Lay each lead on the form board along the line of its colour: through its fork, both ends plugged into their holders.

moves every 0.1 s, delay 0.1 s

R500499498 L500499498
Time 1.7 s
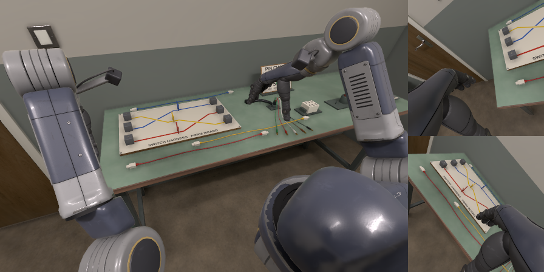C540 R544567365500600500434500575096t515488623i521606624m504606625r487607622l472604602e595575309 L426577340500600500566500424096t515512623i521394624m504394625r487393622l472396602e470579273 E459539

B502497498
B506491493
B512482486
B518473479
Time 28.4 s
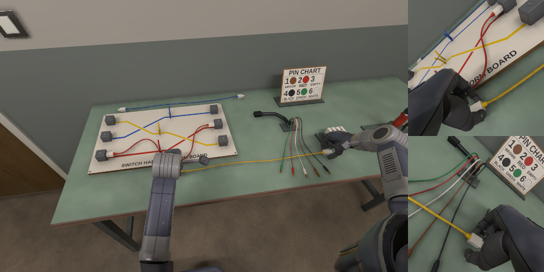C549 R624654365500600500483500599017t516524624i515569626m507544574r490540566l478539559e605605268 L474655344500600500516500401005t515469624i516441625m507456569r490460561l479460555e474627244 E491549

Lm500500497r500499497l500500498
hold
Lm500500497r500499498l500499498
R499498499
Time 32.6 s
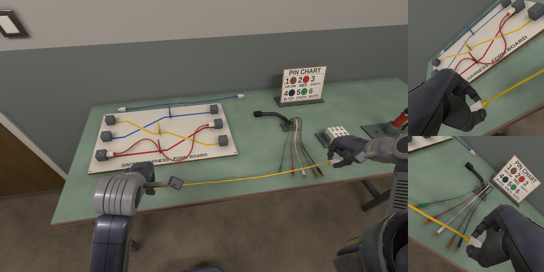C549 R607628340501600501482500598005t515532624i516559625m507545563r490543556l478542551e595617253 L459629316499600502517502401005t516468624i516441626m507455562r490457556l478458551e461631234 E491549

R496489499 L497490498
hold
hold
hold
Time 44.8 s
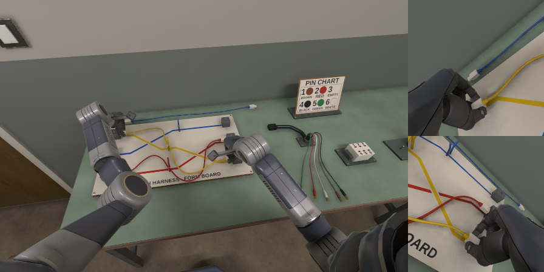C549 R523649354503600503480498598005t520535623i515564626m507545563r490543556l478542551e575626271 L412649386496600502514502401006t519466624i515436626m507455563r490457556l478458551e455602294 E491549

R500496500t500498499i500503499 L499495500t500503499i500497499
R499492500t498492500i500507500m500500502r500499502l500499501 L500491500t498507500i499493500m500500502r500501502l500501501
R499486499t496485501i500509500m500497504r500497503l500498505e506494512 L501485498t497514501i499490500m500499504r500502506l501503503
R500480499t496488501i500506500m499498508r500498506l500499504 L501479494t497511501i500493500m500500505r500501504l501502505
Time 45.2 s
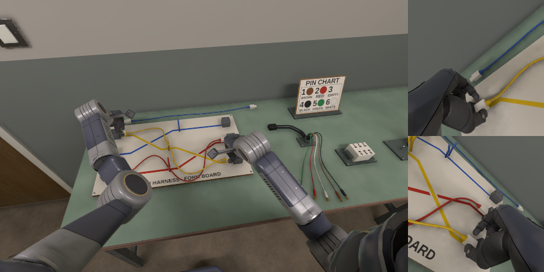C549 R524645354503600503480498598017t518526624i515572626m507544565r490541558l478541552e576624273 L412645386496600502515502401017t517474624i515429626m507455565r490458559l478460552e456601294 E491549

R500477499m499499507r500499504l501498504 L503476483500500499500m499500506r500503504l501501503
R500476499499501501500m500501506l501499504 L504475470t499501500m499501505r500502504l500500502
R500478499499502502500t499500500m500500502r500500502l501499504 L506478461499500499500m500501504l500500502
R500481499499502501500m500500502r500500502l500500502 L506481457498500498500m500501503
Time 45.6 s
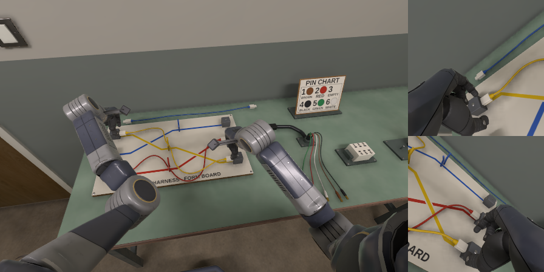C549 R524636354502600502481499598024t516519624i515574626m506543573r490540562l479539557e578622278 L413636377497600502515502401025t515481624i515426626m506456571r490461564l478461556e460603291 E491549

R500483499499502501500r500500502l500500502 L506484458r500499502l501500502e514510487
R500485499499501501500r500500502l500500501 L505486462499500498500
R500489499499501501500r500500502 L504490471m500500501l501500502
R500492499r500500502 L502493481498500499500
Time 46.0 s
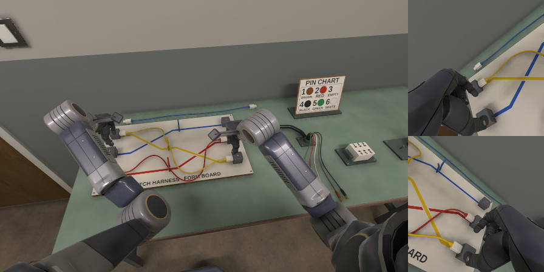C549 R524629354501600500484500599024t515520624i515574626m506543574r490540564l479539560e578619283 L416629361499600501515501401024t515480624i515426626m506456574r490460566l479461558e466609285 E491549

L501497490l500500501
hold
hold
hold
B501499500
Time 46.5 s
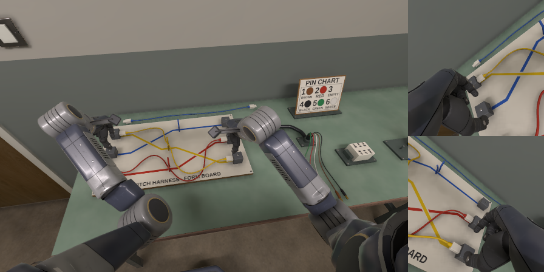C549 R524628354500600500484500599024t515520624i515574626m506543574r490540566l479539560e578618285 L416628357500600499515499401024t515480624i515426626m506457574r490460566l479461559e467610284 E491549

B507494500
B517485500
B528475500
B536467500
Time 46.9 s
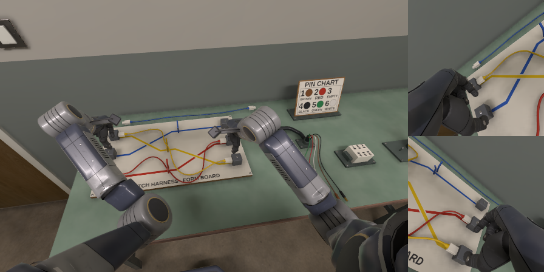C549 R524627355501600501484500599024t515520624i515574626m506543574r490540566l479539560e580618287 L417628358500600500515500401024t515480624i515426626m506457574r490460566l479461559e468610286 E491549

B539464500
B537467501
L499498496 B530473501
B520482500
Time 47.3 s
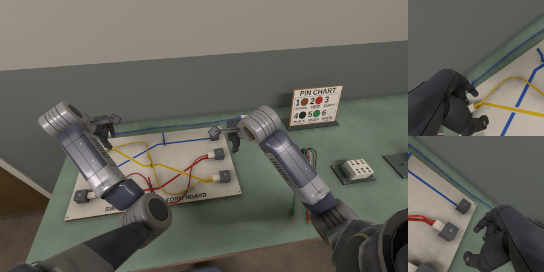C549 R523629354500600500484500599024t515520624i515574626m506543574r490540566l479539560e577618283 L416628357500600499515499401024t515480624i515426626m506457574r490460566l479461559e466610282 E491549

B509492500
hold
hold
hold
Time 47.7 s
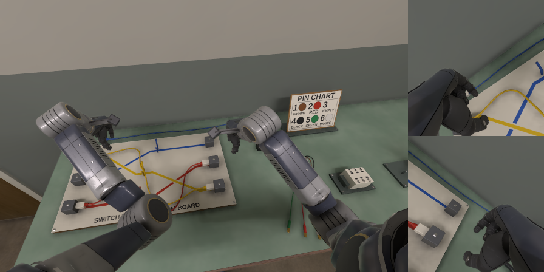C549 R523628353500600500484500599024t515520624i515574626m506543574r490540566l479539560e578618284 L416628356500600499515499401024t515480624i515426626m506457574r490460566l479461559e466610283 E491549

hold
hold
hold
hold
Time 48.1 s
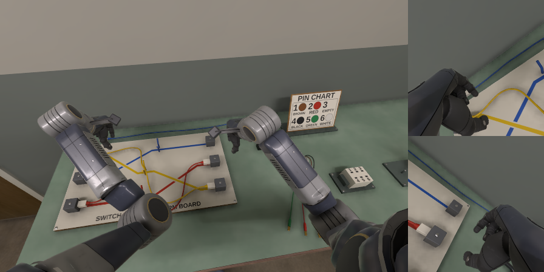C549 R524628354500600500484500599024t515520624i515574626m506543574r490540566l479539560e578618285 L416628357500600499515499401024t515480624i515426626m506457574r490460566l479461559e467610284 E491549

hold
hold
L507501495500497500500t500503500i500497500
L516503490500494500500t500512500i500489500
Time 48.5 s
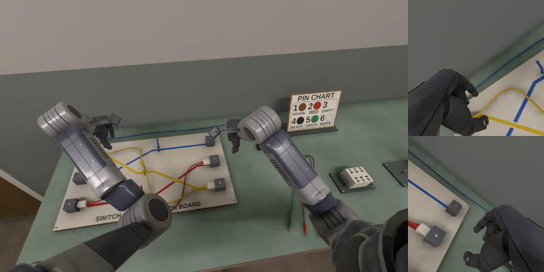C549 R524628354500600500484500599024t515520624i515574626m506543574r490540566l479539560e578618285 L417628357500600499516499401024t515480624i515425626m506457574r490460566l479461559e468611283 E491549

L524505485501492500500t500518500i500483500
L529507482500490500500
L532507481500489500500
L532508481500489500500
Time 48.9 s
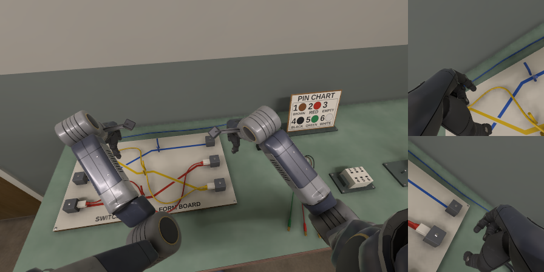C549 R524628354500600500484500599024t515520624i515574626m506543574r490540566l479539560e578618285 L426630351500600500527500404048t515496624i515410626m506456574r490460566l479461559e473615274 E491549

L529510481500490500500
L526513483500491500500e508510470
L520517488500493499500
L514520491500496499500
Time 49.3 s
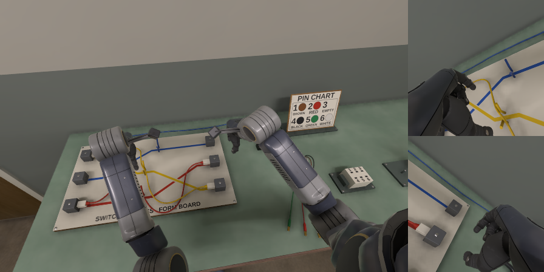C549 R523628354500600500484500599024t515520624i515574626m506543574r490540566l479539560e578618285 L439635344499600500542501409052t515499624i515408626m506456574r490460566l479461559e478621258 E491549

L508519494
L505515497
L502508498
hold
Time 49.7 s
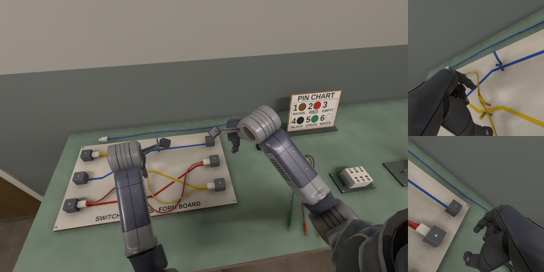C549 R523628354500600500484500599024t515520624i515574626m506543574r490540566l479539560e578618285 L444643341500600501545501411052t515499624i515408626m506456574r490460566l479461559e476625250 E491549

L500499499
hold
L500500499
L499504499
L499509499
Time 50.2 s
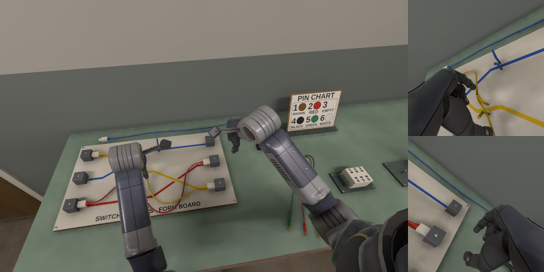C549 R523628354500600500484500599024t515520624i515574626m506543574r490540566l479539560e578618285 L444644341500600500545500411052t515499624i515408626m506456574r490460566l479461559e475625250 E491549

L500510499
L500509499
L500509499
L500507499
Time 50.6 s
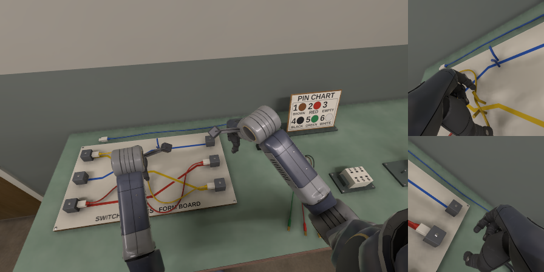C549 R523628354500600500484500599024t515520624i515574626m506543574r490540566l479539560e578618285 L444647341500600500545500411051t515499624i515408626m506456574r490460566l479461559e474626248 E491549

L499504499i500499499
hold
hold
hold
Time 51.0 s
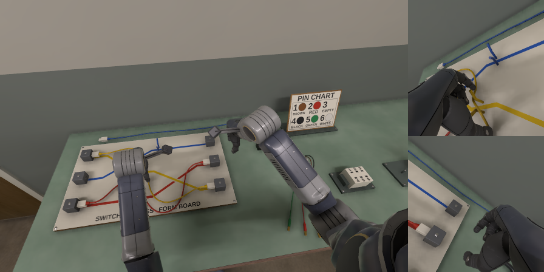C549 R523628354500600500484500599024t515520624i515574626m506543574r490540566l479539560e578618285 L444649341500600500545500411051t515499624i515408625m506456574r490460566l479461559e473627247 E491549

L500500499500492500500t500503500i500496500
L500500499500484500500t500504500i500495500
L500500499500481500500t500504500i500496500
L500499499500481500500t500501500i500499500
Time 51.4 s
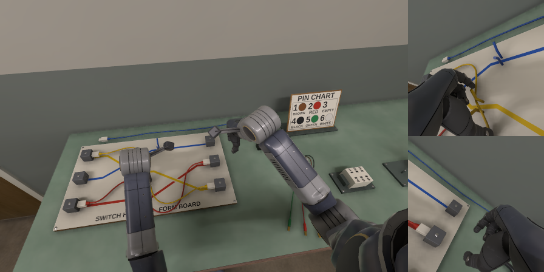C549 R523628354500600500484500599024t515520624i515574626m506543574r490540566l479539560e578618285 L444650341500600500558500419057t515502624i515404625m506456574r490460566l479461559e475626248 E491549

L500499499500481500500i500501500e515490508
L500500499500482500500t500499500
L500500499500482500500
L499499499500483500500
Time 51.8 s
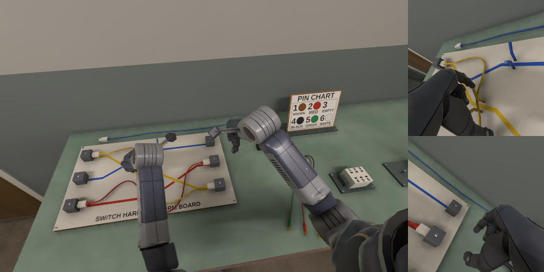C549 R523628354500600500484500599024t515520624i515574626m506543574r490540566l479539560e578618285 L444650341500600500579500439057t515502624i515404625m506456574r490460566l479461559e480623251 E491549

L499499500500489500500
hold
hold
hold
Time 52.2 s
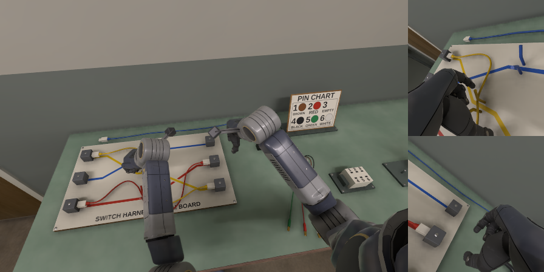C549 R523628354500600500484500599024t515520624i515574626m506543574r490540566l479539560e578618285 L444650341500600500587500450056t515502624i515404625m506456574r490460566l479461559e483620253 E491549

L504493498500496500500
L510487497500492500500
L513488495500494500500
L513492493
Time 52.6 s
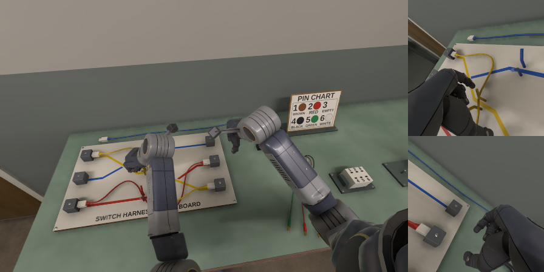C549 R523628354500600500484500599024t515520624i515574626m506543574r490540566l479539560e578618285 L447646341500600500590500456056t515502624i515404625m506456574r490460566l479461559e485619254 E491549

L510497493
L506501495
L503505497
L502508498
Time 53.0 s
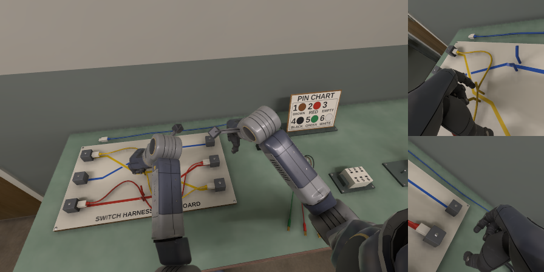C549 R523628354500600500484500599024t515520624i515574626m506543574r490540566l479539560e578618285 L451646339500600500590500457056t515502624i515404625m506456574r490460566l479461559e486618253 E491549

L501509499
L500508499
L499506499i500500501
L499505499
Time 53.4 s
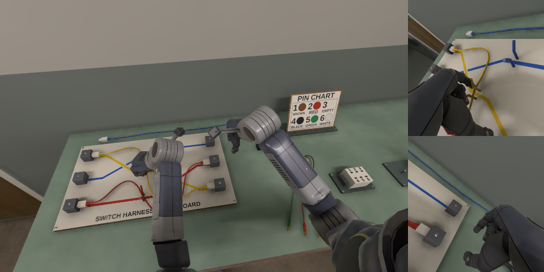C549 R523628354500600500484500599024t515520624i515574626m506543574r490540566l479539560e578618285 L452650339500600500590500457057t515502624i515404625m506456574r490460566l479461559e485620251 E491549

hold
Li500501500
hold
Li501502500
L499499499t500495500i501500500
L497490499t500487500e506495504
L493478499t500488500
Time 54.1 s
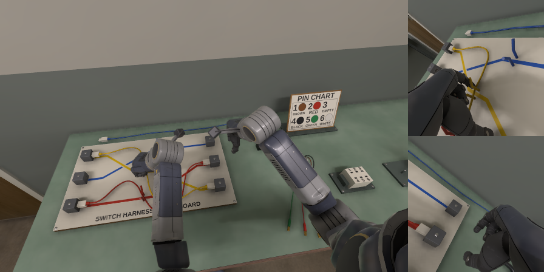C549 R523628354500600500484500599024t515520624i515574626m506543574r490540566l479539560e578618285 L452650339500600500590500457056t515501624i515404625m506456574r490460566l479461559e485620251 E491549

R500499501 L489467500500501500500t500488500
R501499504 L483460503500503500500t500489500
R504500513 L476465511500508500500t500493500i500511501m500500499r500500499
R506501522 L470475518500513500500t500501500i500504500m500500501r500501500
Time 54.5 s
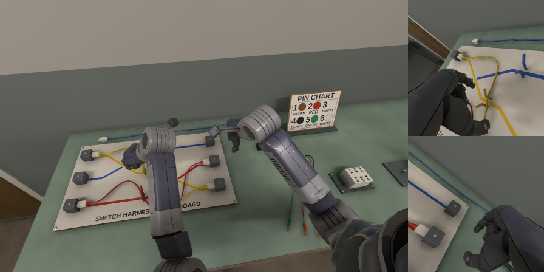C549 R524628355500600500484500599024t515520624i515574626m506543574r490540566l479539560e578618285 L447637339500600500589500455040t515485624i515404625m506456574r490460566l479461559e488616257 E491549

R507501527 L469487522501516500500t500499500i499509500m500500501r500501500
R508500529 L469496524501517500500i500509499m500500501r500500501
R509500529 L470500524501517500500t500498500i500510500m500500499e487493525
R509500529 L470500523501517500500t500498500i500511500e486492526
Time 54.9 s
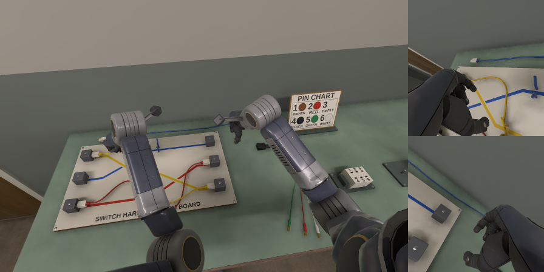C549 R527629367500600500484500599024t515520624i515574626m506543574r490540566l479539560e579614290 L434630349500600500577500436032t515482624i515415626m506456575r490460566l479461559e484612268 E491549

R509500529 L470499523501518500500t501485497i501514498m500500498r500500498l500500499e482491527
R509501529 L470500524500518500500t500499500i500502500m500500501r500500499l501500500
R508500529 L471500524501517501500t500495499i500508499m500500501
R508500528 L471500524501517500500t499507501i499497501l500500501
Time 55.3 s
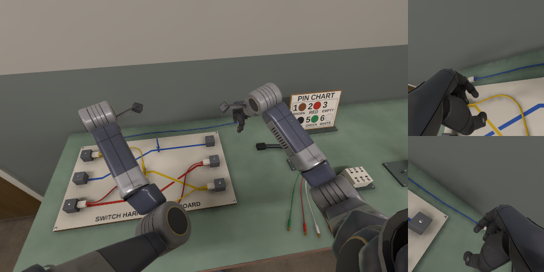C549 R532629382500600499484501599024t515520624i515574626m506543574r490540566l479539560e579607299 L419630361500600499554499416019t515476624i516427625m506457574r490460566l479461559e474607283 E491549

R509500528e498485515 L471500524501517500500
R510501529e497484516 L471501523501517500500t500505501
R509505530e494485516 L470505524500517500500i500499500
R509511530 L468510525500516500500
